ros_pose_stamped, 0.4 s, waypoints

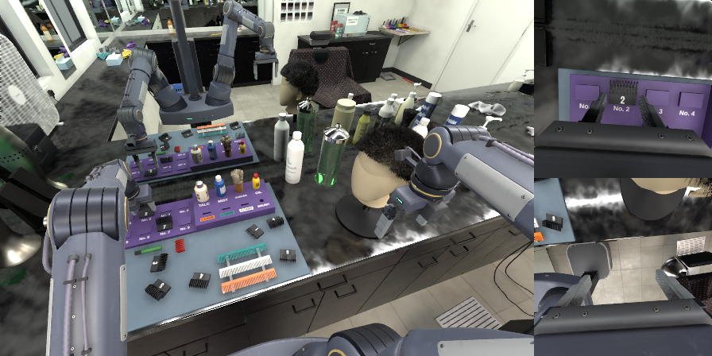R 261 -419 244, 0 0 -100, 0 -100 0, 110. L 679 247 54, 25 0 -97, 0 -100 0, 54. Base. Camera 53 -25 682, 71 -22 -67, -29 -96 0
right_pose: {position: {x: 0.2612, y: -0.4192, z: 0.2437}, orientation: {x: 1.000, y: 0.000, z: -0.001, w: 0.000}}
right_gripper: {position: 0.1100}
left_pose: {position: {x: 0.6788, y: 0.2468, z: 0.0544}, orientation: {x: -0.992, y: 0.002, z: -0.124, w: 0.001}}
left_gripper: {position: 0.0544}
base: {forward: 0.0000, left: 0.0000, turn_left: 0.000}

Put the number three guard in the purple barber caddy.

right_pose: {position: {x: 0.2606, y: -0.4191, z: 0.2438}, orientation: {x: 1.000, y: 0.000, z: -0.001, w: 0.000}}
left_pose: {position: {x: 0.6167, y: 0.2395, z: 0.0962}, orientation: {x: -0.958, y: 0.259, z: -0.119, w: -0.033}}
left_gripper: {position: 0.0644}
base: {forward: 0.0001, left: 0.0000, turn_left: 0.000}
